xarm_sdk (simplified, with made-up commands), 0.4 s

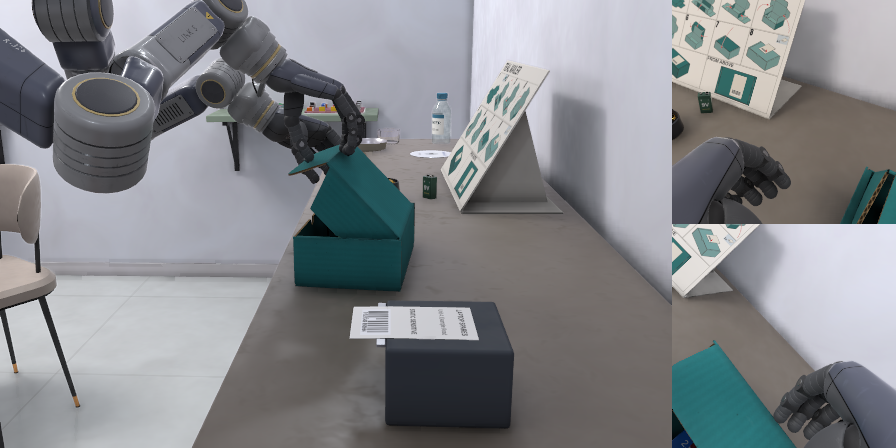R 495 97 177, 16 7 -98, 91 38 17, 38, tips 16 21 124, 21 73 125, 4 74 126, -13 75 122, -27 77 109. L 470 265 110, 51 -41 -76, -63 -78 0, 60, tips 15 -10 124, 21 -85 126, 4 -85 126, -13 -85 122, -28 -87 110. Base. Camera 691 -909 342, -17 95 -26, 98 18 -1
right.set_servo_cartesian([495.1, 97.0, 177.5, 169.9, 0.0, 112.7])
right.set_gripper_position(339)
right.move_thumb(16.0, 20.6, 124.1)
right.move_index(21.3, 73.5, 125.2)
right.move_middle(3.9, 74.4, 125.7)
right.move_ring(-12.7, 74.9, 121.5)
right.move_little(-27.3, 76.7, 109.3)
left.set_servo_cartesian([469.6, 264.8, 110.0, 179.9, -40.6, -38.6])
left.set_gripper_position(532)
left.move_thumb(15.1, -9.6, 124.2)
left.move_index(21.2, -84.8, 125.5)
left.move_middle(4.1, -84.7, 125.5)
left.move_ring(-12.6, -85.2, 121.8)
left.move_little(-27.7, -86.8, 109.6)
base.move(0.0, 0.0, 0.0)

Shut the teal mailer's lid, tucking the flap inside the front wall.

right.set_servo_cartesian([495.5, 96.9, 177.0, 170.0, 0.0, 112.8])
right.set_gripper_position(352)
right.move_thumb(15.4, 19.3, 124.2)
right.move_index(21.0, 74.3, 125.2)
right.move_middle(3.9, 74.5, 125.7)
right.move_ring(-12.7, 75.0, 121.5)
right.move_little(-27.3, 76.9, 109.3)
left.set_servo_cartesian([469.4, 275.0, 110.8, 179.8, -40.4, -38.6])
left.move_thumb(14.9, -9.5, 124.1)
left.move_index(21.1, -85.2, 125.6)
left.move_middle(4.2, -84.8, 125.5)
left.move_ring(-12.6, -85.0, 121.8)
left.move_little(-27.4, -87.3, 109.2)
